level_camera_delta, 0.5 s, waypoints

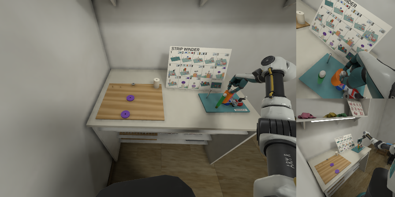R 501 460 514, -21 98 -4, -18 0 98, 6, tips 15 32 125, 15 62 126, 7 44 74, -10 40 66, -21 39 60. Base. Head -8 43. Camera 598, 0 72 69, 100 0 0

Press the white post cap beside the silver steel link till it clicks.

R500500500500500500494t502516495i503484495m500500497r500500497l501500497
